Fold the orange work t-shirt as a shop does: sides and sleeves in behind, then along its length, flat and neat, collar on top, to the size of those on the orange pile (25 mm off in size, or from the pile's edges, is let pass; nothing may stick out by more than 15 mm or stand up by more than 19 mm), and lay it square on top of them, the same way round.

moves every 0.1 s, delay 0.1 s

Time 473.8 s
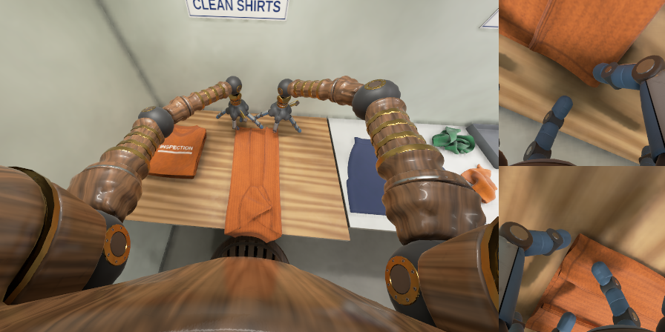C560 R542697435498600507468506406042t500469679i644500660m500531679r354500657e587578346 L483697440504600507468508406043t500532679i646500657m500469679r354500657e419605352 E505560

R499504501495500500500t500501499i502500498m500498499r500500501 L501504497495500503500t500499500i500500501m500501500r500500501
R499505502494499501500t500505498i500500499m500492497r503500503 L501505496494500503500t500495498i497500503m500508497r503500503
R500506501494499501500t500496503i503500497m500507504r497500497 L501506497494500503500t500503502i503500498m500494503r498500498
R499506500495500500500t500501500i503500498m500499500r501500500 L502506497494500503500
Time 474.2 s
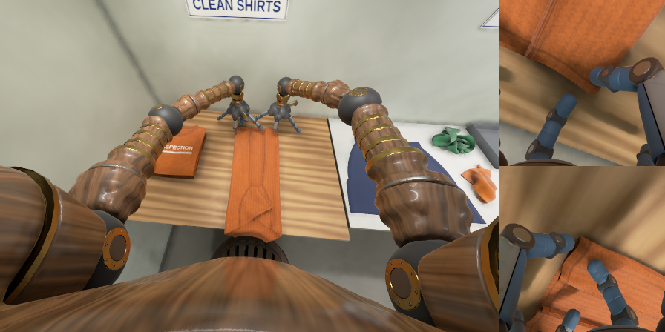C560 R541699436497600498468497405028t500475676i641500662m500522675r356500660e579584347 L484699439501600498468499405029t500526677i644500659m500477676r357500660e427604353 E505560

R499505499495500500500t500496502i503500497m500506503r498500498 L502505498495500502500
R499504498496500500500i504500496r497500497 L500505497496499502500r497500497
R500503497497500500500m500504502r497500497 L499504497497499502500
R500501495r495500496
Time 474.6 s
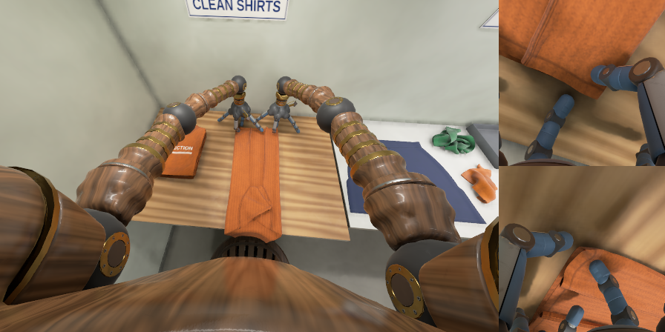C560 R541702437496600491468490406036t500472678i644500659m500528678r359500662e565592346 L484702439497600491469490406037t500529678i645500659m500472678r357500660e439603354 E505560

R500500493500500499500r497500497 L500500497r496500496
Rm500502500
R500500494t500497502r495500496 Lm500498501
hold
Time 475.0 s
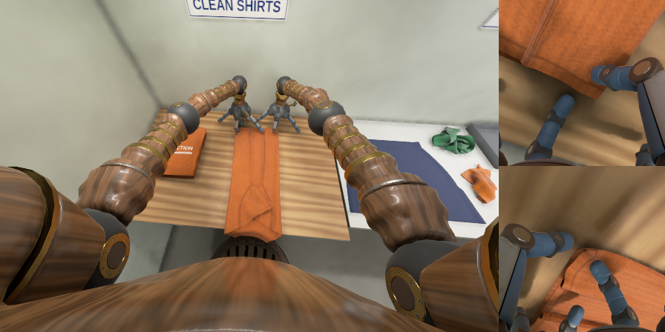C560 R541702437497599490468490406037t500473678i646500658m500529679r361500663e559595346 L484702439497599490469490406037t500529678i645500659m500472678r357500660e442602355 E505560

Lm501498502
Rt500499502m500499501 Lt500498500m501500501r497500498
R500500492t500503501m500496500 L500500496499501500500t500496501m501503501
R499500491499500500500t500503501m500495500 L499501495m500504500
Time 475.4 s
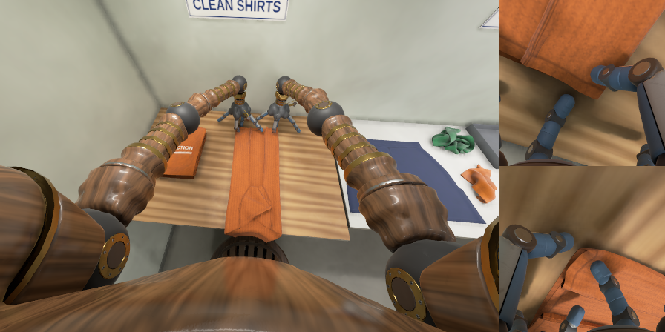C560 R541702437497600490468490406036t500473678i646500658m500529679r356500660e558595346 L484702439497599490469490406036t500528678i645500659m500472678r355500659e442602355 E505560

R499501491t500505500m500495500 L499501494499500501500t500495500m500504500
R498501490499500501500t500504500m500495500 L498501493t500494500m500504501
R499500490498500501500t500504501m500495500 L499500493499500500500t500494500m500503501
R499500490t500503501m499495500 L499500494t500494500m500503501
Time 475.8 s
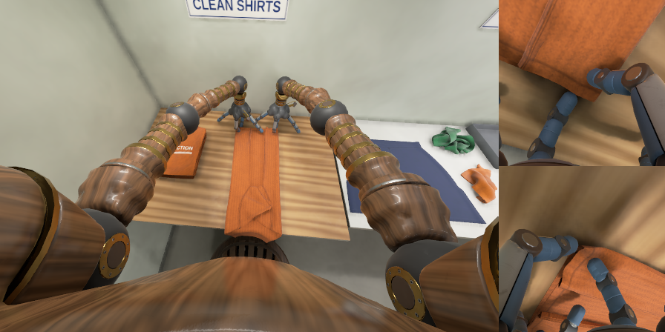C560 R541702436496599489468489406023t500480678i646500658m500523679r356500659e561594346 L484702438496599489468489406023t500521679i645500659m500478678r354500658e442602355 E505560

R498500489t500503501m500495500 L498501494499500500500t500494499m500504500
R500500490499500500500t500503501m500495500 L499501494499500501500t500494499m500504500
R499501491t500504500m500496500 L499501494499500501500t500495500m500504501
R499501491499500501500t500504500m500495500 L499501495499500500500t500495500m500504500
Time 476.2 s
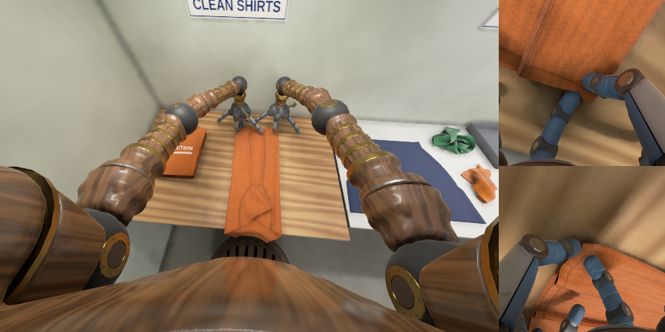C560 R540702434496599488468487406011t500486678i646500658m500516679r356500659e562594346 L483702436496599488468487406011t500514679i645500659m500483678r354500658e441603355 E505560

R499500491499500501500t500504500m500496500 L498501494498500500500t500495500m500505500
R499500492t500504501m500496501 L498501494t500494500m500505500
R499500492499500500500t500504500m500496500 L499500495t500495500m501505500
R499499493t500505500m500495500 L499500495t500494500m501506500
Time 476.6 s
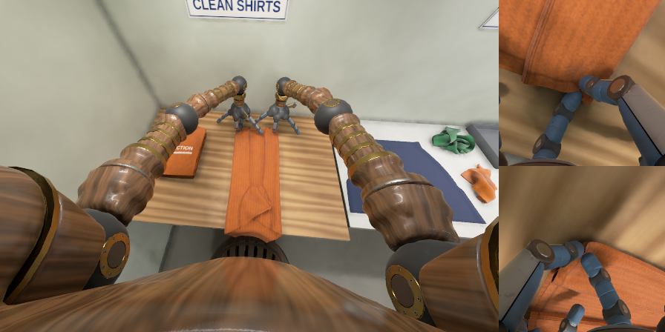C560 R540702433495599487468486406002t500490679i646500658m500511679r356500659e564593347 L483702435496599486468485406002t500509680i645500659m499487680r354500657e441603355 E505560

R499499494t500505500m500494501 L499500495t500499499m501507499
R499499494501500500500t500503498 L499500496501500500500t500492495i501500499m501511494r501500501
R500499495t500514492i497500503m500482489r500500499 L499500497t500480490i498500502m500525484r506500505
Rt500524485i493500506m499471478r503500503 Lt500471483i494500505m500535474r508500506
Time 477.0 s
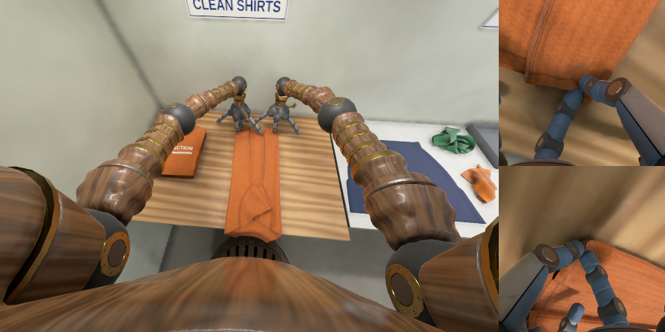C560 R540701432496599487468486406000t500490681i646500658m500508681r356500660e566592347 L483701435496599487468486406000t500508680i644500659m500489680r355500658e438603354 E505560

R500500496t500530480i492500506m500462469r507500506 Lt500470481i491500507m500538471r508500506
Ri492500506r508500506 Li491500507r508500506
Rt500528481i492500506m499462470r508500506 Li494500504r508500505
Ri492500505r506500504 Li497500502r508500505
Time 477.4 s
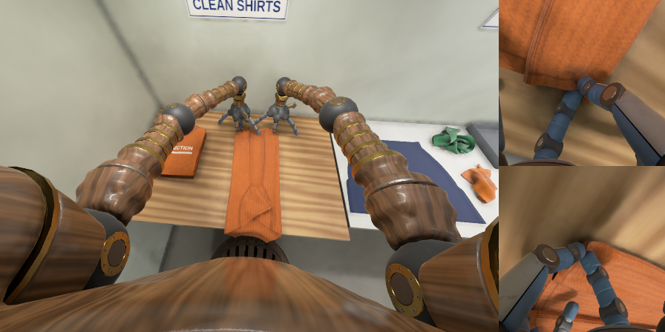C560 R540701432495599487468486406000t500493680i636500665m501509681r365500667e567592347 L483701434495599487468486406000t500506681i632500669m500487681r365500666e438603354 E505560

Ri492500505r506500504 Lr508500505
R500496496i492500505r506500504 L499497497r508500504
R500493495501500500500i492500505r506500504 L499493497501500499500r508500504
R501489495t500527482i491500505 L499489497501499498500r506500504
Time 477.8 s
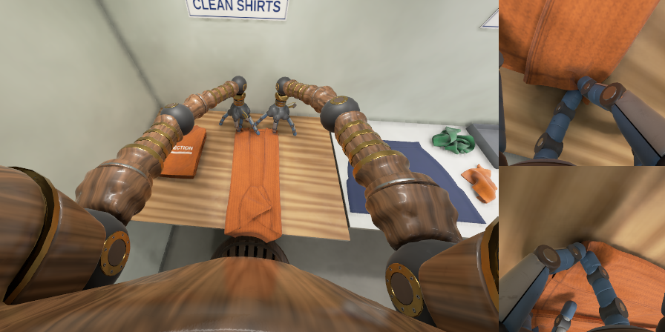C560 R539701432496599487468486406000t500496679i626500672m501509680r372500672e568591347 L483701434496599487468486406000t500506681i627500672m500487681r376500672e437603354 E505560

R501485495501500500500i492500504m499463471r502500501e507489501 L499485496i502500498
R501482495501500501500i493500503 L499483495501500498500r505500503
R501482494501500501500t500524483 L498483495501500498500r506500503e489494501
R500484495r502500501 L498484495501500498500e491494502
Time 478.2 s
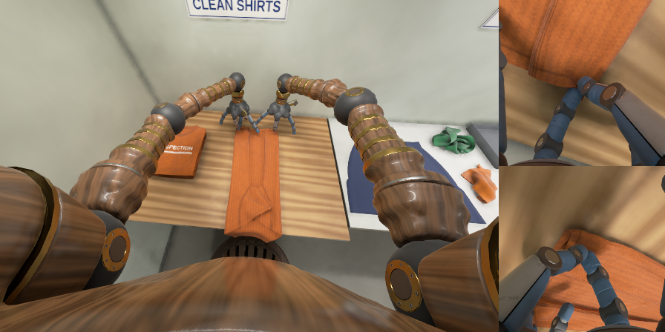C560 R540695430495599488469487406000t500496678i617500676m501509680r375500673e576585347 L482695433498599488468489406000t500506681i624500674m500487681r381500676e430603354 E505560

R500485496501500501500 L499485496500500498500
R500487497r502500501 L499488496500500498500
R501491496501500500500t500502498i507500497m499490495r498500498 L500491497
R501495497i514500493r493500495 L499495498
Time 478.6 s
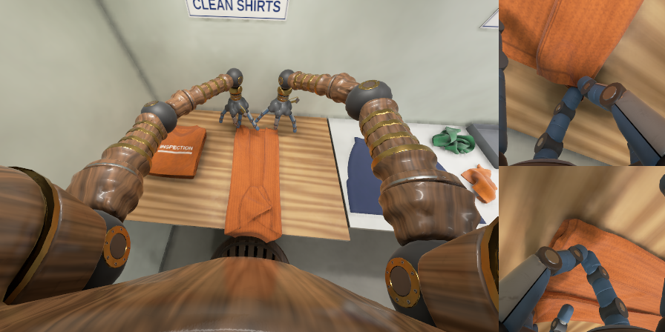C560 R540689429494599490469489406000t500496678i616500677m501509680r377500674e583579347 L482689432501599489468490406000t500506681i623500675m500487681r384500677e423601354 E505560

Ri509500495m499490494r497500498
Rt500505496i494500503m499488493r507500504
Rt500503498i491500504m499492495r509500505
Rt500501499i500500501m499495497r501500500
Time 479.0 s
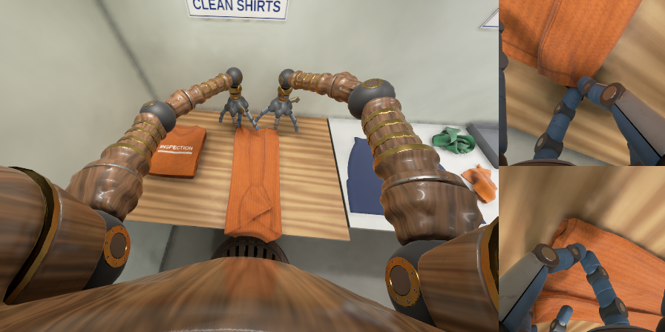C560 R540689429495599490468489406000t500494679i622500674m501509680r377500674e584578347 L482689432501599489468490406000t500506681i623500675m500487681r384500677e422600354 E505560

Rt500501499i507500496m499496497r494500496
R500500499t500494500i512500493m499503498r488500493
R500501500t500483501i516500489m499515500r485500490
R500502500t500479501i516500489m499524502r484500489
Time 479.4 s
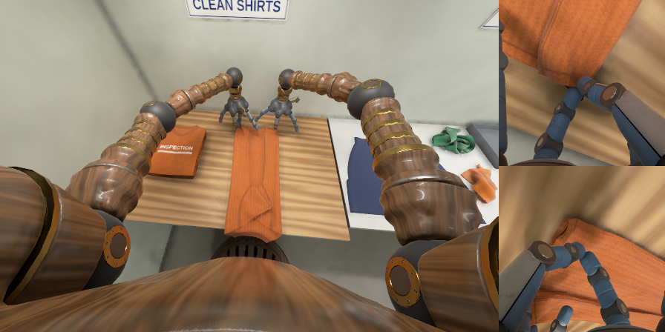C560 R540689429495599490469489406001t500490679i629500670m500510679r371500670e584578347 L482688432501599489468490406000t500506681i623500675m500487681r384500677e422600354 E505560

R500502500t500483500i512500491m500519501r487500491
R500503500501500499500i508500493r491500493
R500505500i505500496m500503499
R500506500m500500499
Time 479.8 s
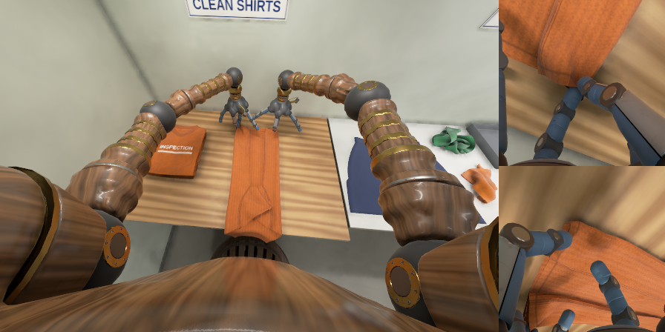C560 R540691430495599491469490406042t500470679i644500659m500531679r355500659e582580347 L482689432501599489468490406000t500506681i623500675m500487681r384500677e422600354 E505560

R500507501501500499500
R500508500t500501500m500499500
R500508500501500499500
R500508500
